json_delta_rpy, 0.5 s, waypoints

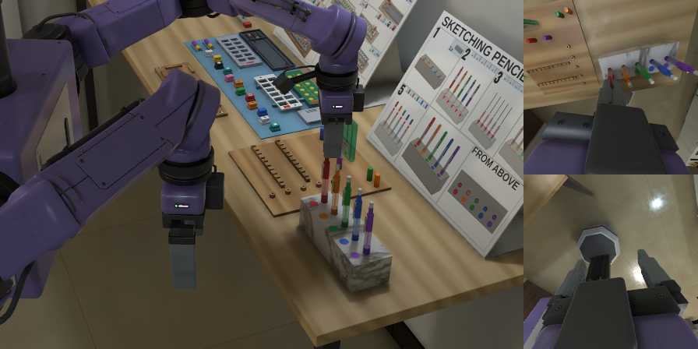R 341 -202 246, 0 0 -100, 0 -100 0, 94. L 545 180 166, 2 -1 -100, 4 -100 1, 5. Base. Camera 442 -1065 953, -1 83 -56, 100 2 2

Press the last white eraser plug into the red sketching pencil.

{"right": {"position": {"x": 0.1, "y": 0.1, "z": -0.4}}, "left": {"position": {"x": 0.1, "y": -1.5, "z": -6.3}, "rotation": {"roll": 0.1, "pitch": 0.0, "yaw": 0.0}, "grip": 0.00}, "base": {"forward": -0.1, "left": 0.0, "turn_left": 0.0}}
